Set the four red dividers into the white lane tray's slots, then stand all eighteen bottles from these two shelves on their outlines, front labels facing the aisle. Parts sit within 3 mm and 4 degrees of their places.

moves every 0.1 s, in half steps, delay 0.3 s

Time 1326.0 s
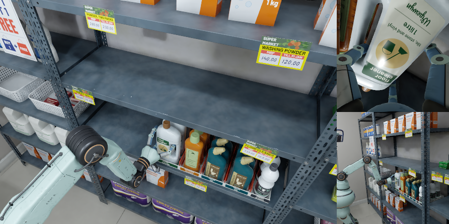C543 R489729448552499585415500552124t500436646i564537647m437536648e431649375

Rt500509501i497498500m503498500
Rt500511501
Rt500512501i497497500m502498500
hold
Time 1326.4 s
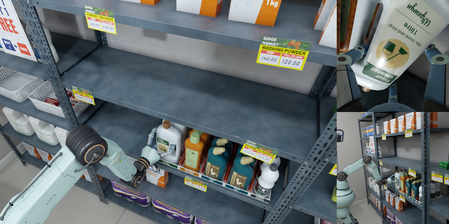C543 R489729448553499585415500553118t500438645i561536647m440535648e431649375

Rt500510501m502497500
Rt500509501
Rt500507501
hold
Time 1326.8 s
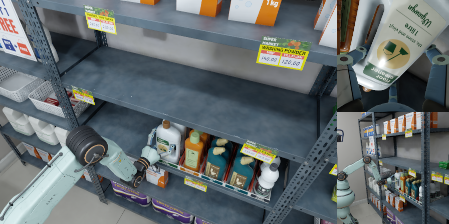C543 R489729448553499585415500553117t500440646i560537647m441535648e431649375

R498500500500498500500
R498500498500496500500
R498500498500496500500
R498500498500496500500
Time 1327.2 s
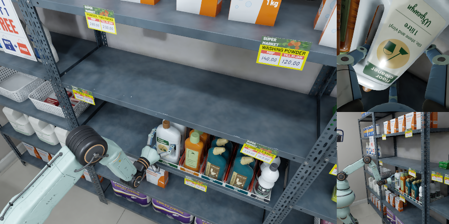C543 R489729448552499585415500552117t500439647i560536647m441535647e431649375

R498500498500496500500
R498500498500496500500
R498500496500496500500
hold
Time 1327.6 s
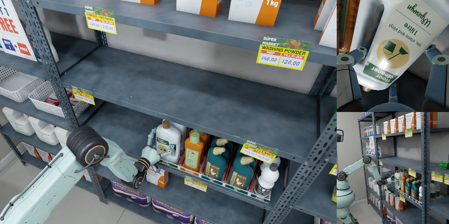C543 R489729448550499587413500550117t500439647i560536647m441535647e432649374

hold
hold
hold
hold
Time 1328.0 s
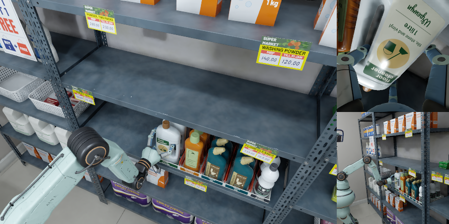C543 R488729448548499588412500548116t500440647i560536647m441535647e432649374

hold
hold
hold
hold
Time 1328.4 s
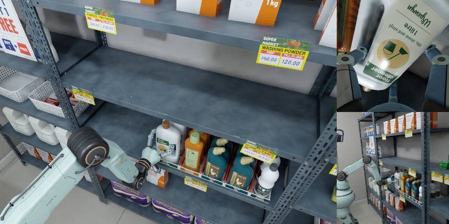C543 R488729447548500588412500548116t500440647i560536647m441535647e433649374

R498498500498500502500
hold
R500500498
R500500498
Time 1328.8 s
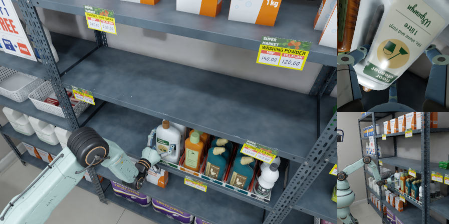C543 R488729447548500588412500548116t500440647i560536647m441535647e433649374

hold
R500498498498502500500
hold
hold
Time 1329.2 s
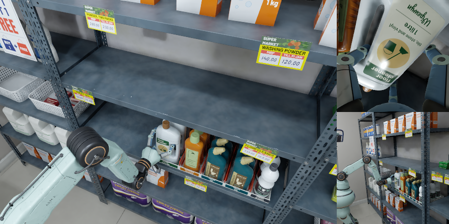C543 R488729447548501588412500548116t500440647i559536647m442535647e432649373

hold
hold
hold
hold
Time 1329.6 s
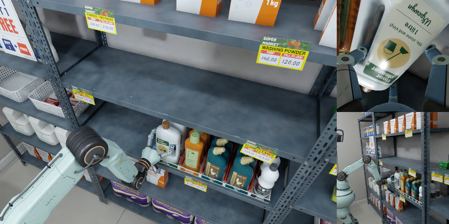C543 R488729447549501587413500549116t500440647i559537647m442535647e432648373

hold
hold
Rt500496500i499499502m501499502
Rt500495500i496498502m504498502
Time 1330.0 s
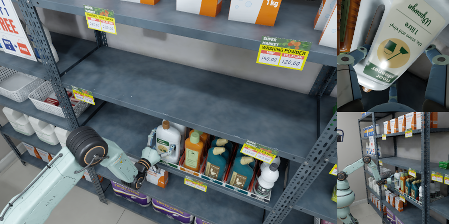C543 R488729447549501587413500549116t500440647i560536647m442535647e432648373

Ri496498502m504498502
Rt500496500i497498502m503498502
R500502500t500499500m500499501
Rt500501500i501500501m497501500
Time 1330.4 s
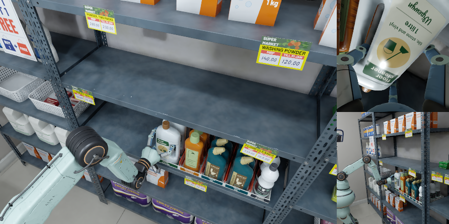C543 R488729447549501587413500549117t500436647i559536648m443535649e432648373

Ri506502499m493503499
Ri508504498m493504498
Rt500501500i507504498m494504498
Ri505504498m495503498
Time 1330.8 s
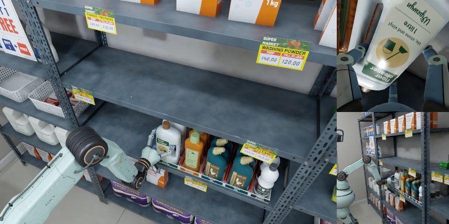C543 R488729447549501587413500549117t500435647i558536649m443534650e432648373

Ri504503499m497502499
hold
Rt500502501m498501500
R500500498t500503501
R499500494m498501500
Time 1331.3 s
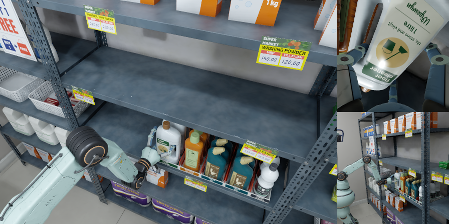C543 R488729447549501587413500549130t500435647i567541647m435539647e432648373

R497500490t500503500
R494500485
R490498479t500501499
R487498472t500499498
R482498462t500498498
